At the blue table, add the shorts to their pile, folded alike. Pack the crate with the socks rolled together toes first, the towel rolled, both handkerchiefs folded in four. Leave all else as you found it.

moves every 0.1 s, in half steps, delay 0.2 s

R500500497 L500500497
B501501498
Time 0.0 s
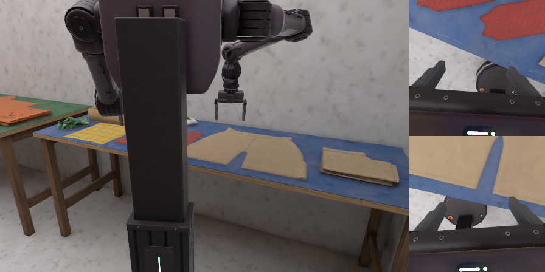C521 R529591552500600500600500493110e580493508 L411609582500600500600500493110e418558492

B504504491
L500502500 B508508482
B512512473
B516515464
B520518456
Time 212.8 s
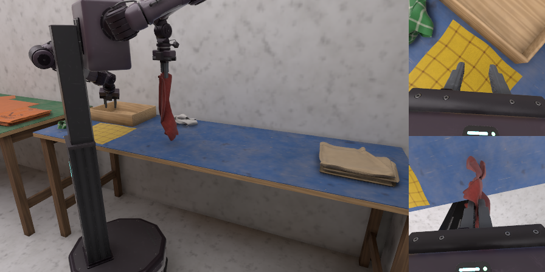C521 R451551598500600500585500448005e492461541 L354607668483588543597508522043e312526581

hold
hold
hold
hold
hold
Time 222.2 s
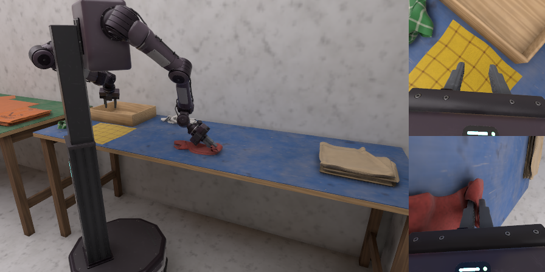C521 R515638582577557473554418481015e474537556 L354607668483588543597508522043e312526581

R494500501
R490500502
R483498504
R479494506e498508493
R475492508
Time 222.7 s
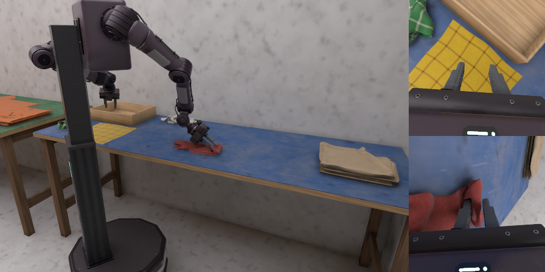C521 R514637582577557473554418481020e474537556 L354607668483588543597508522043e312526581

R476490507502500501500
R475488508502500507507
R479486506504500517500
R481484505508500525513
R483480502511500530500
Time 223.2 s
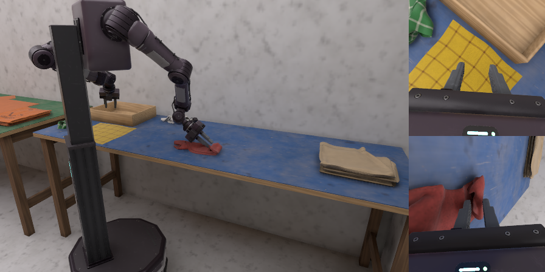C521 R507634585575561474558421480020e476537554 L354607668483588543597508522043e312526581

R485480503511502530520
R487482503511502530500
R490484502510500532503
R494486501510500532500
R498490499510500532504
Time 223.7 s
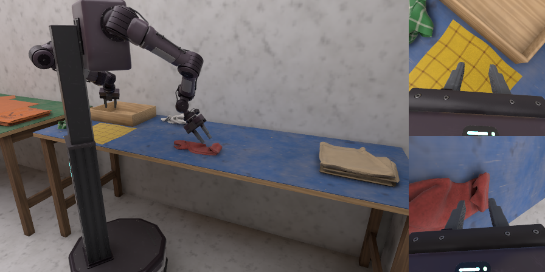C521 R503628586555582481577442473043e489528541 L354607668483588543597508522043e312526581

R501492498511500530500
R501492498511500530504
R501492498511500530500
R501492498510500532503
R501494498510500532500e510482466
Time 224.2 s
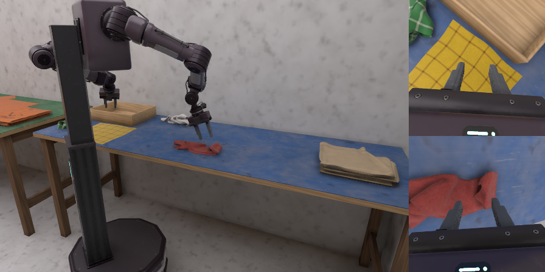C521 R503625586528595490590470468051e495522528 L354607668483588543597508522043e312526581

R504496498511500530500
R504498498509500523500
R503500497507500516500
R500500497504500508500
R500500497500500503503
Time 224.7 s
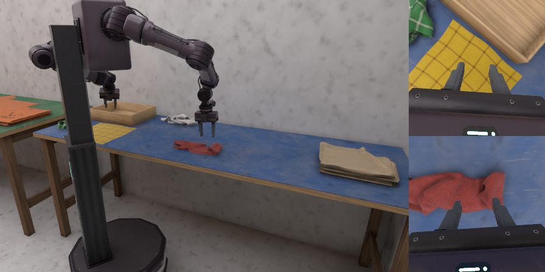C521 R504624586503600499594497467054e496519522 L354607668483588543597508522043e312526581

hold
hold
hold
hold
hold
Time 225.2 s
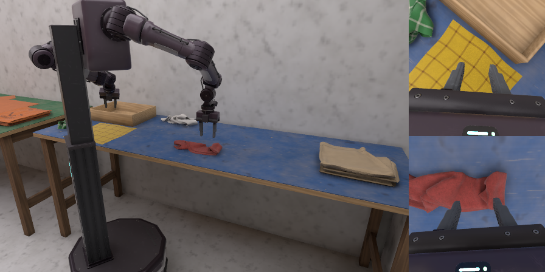C521 R505623586500600500594500467057e496519522 L354607668483588544597508522043e312526581

R512510495503500505497
R527520489505500512492
R544528482506500518500
R548534480508500522487
R544536482508500525500
R534534487508500525497
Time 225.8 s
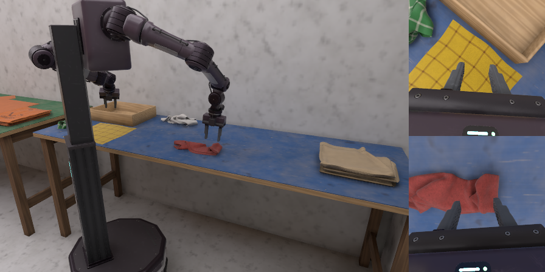C521 R513629582487599504594514467045e495521523 L354607668483588544597508522043e312526581

R520530491508500519500
R508530494505502512500
R503530497
R501528498500500500500
R500522500
